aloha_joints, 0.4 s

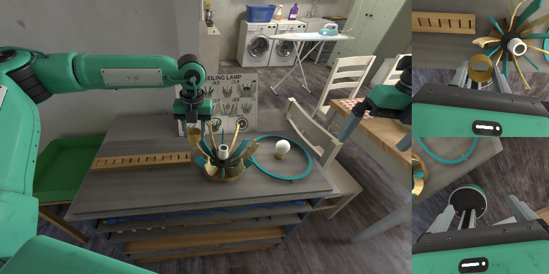R joints 122 56 -101 112 -68 98 -124, 499 -279 338, 0 0 -100, 0 -100 0, 110. L joints 107 40 -100 108 -77 87 -102, 542 163 227, -1 0 -100, 20 -98 0, 46. Torso joints 667. Base. Head 14 42. Camera 137 20 604, 72 18 -67, 24 -97 0
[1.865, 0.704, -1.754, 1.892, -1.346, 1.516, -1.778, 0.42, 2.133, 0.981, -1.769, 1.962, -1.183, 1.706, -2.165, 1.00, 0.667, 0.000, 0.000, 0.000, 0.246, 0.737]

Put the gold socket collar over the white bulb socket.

[1.754, 0.458, -1.762, 1.677, -1.413, 1.443, -1.747, 0.36, 2.134, 0.982, -1.768, 1.965, -1.182, 1.705, -2.163, 1.00, 0.667, 0.000, 0.000, -0.001, 0.245, 0.737]
